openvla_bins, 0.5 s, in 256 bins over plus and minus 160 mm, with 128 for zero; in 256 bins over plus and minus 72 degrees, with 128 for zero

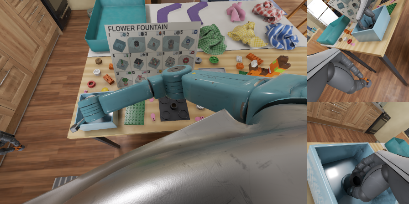R -260 44 578, -2 48 88, -56 -73 39, 30, tips 14 23 124, 24 67 125, 6 69 125. L -515 163 442, 0 46 89, -43 80 -42, 0, tips 15 -36 124, 16 -55 126, 6 -45 66. Base. Camera 571, 0 -46 -89

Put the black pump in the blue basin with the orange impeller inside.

129 130 132 128 128 128 40 129 129 129 128 128 128 128 128 128 128 128 128 128 128 128 0 128 128 128 128 128 128 128 128 128 128 128 128
